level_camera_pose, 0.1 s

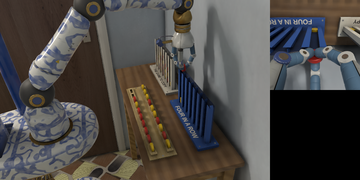R 150 461 861, 1 100 0, 32 -1 95, 7, tips 0 -10 145, 8 3 144, -13 8 146. Base. Camera 1425, -5 54 84, 100 9 0
R538615465501600500532499595007t500500500i500500500m500500500 B500500500

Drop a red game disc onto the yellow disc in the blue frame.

R538616465501600500532499595000t500501499i499501499m503497498
